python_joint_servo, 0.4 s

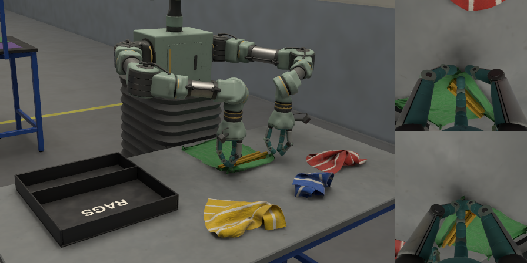R joints 90 25 -96 89 -121 101 32, 537 -111 49, 0 0 -100, -100 -1 0, 0, tips 0 -3 147, 3 6 147, -7 4 143. L joints 90 28 -97 93 -121 100 34, 525 125 41, -1 0 -100, 100 1 -1, 18, tips 0 17 146, 14 -9 147, -14 -8 147. Torso joints 344. Base. Camera 1580 -1029 655, -75 56 -34, 59 81 4
right.servo_j([1.575, 0.444, -1.675, 1.558, -2.111, 1.762, 0.563])
right.gripper.move(0.000)
right.move_thumb(0.000, -0.003, 0.147)
right.move_index(0.003, 0.006, 0.147)
right.move_middle(-0.007, 0.004, 0.143)
left.servo_j([1.571, 0.485, -1.694, 1.615, -2.113, 1.748, 0.597])
left.gripper.move(0.018)
left.move_thumb(0.000, 0.017, 0.146)
left.move_index(0.014, -0.009, 0.147)
left.move_middle(-0.014, -0.008, 0.147)
torso.move(0.344)
base.move(0.000, 0.000, 0.000)

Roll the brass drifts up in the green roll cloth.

right.servo_j([1.588, 0.454, -1.673, 1.570, -2.104, 1.773, 0.559])
right.gripper.move(0.033)
right.move_thumb(0.000, 0.022, 0.128)
right.move_index(-0.028, -0.016, 0.118)
right.move_middle(0.016, -0.010, 0.123)
left.servo_j([1.573, 0.490, -1.696, 1.606, -2.110, 1.747, 0.584])
left.gripper.move(0.031)
left.move_thumb(0.000, 0.024, 0.146)
left.move_index(0.022, -0.012, 0.147)
left.move_middle(-0.021, -0.013, 0.147)
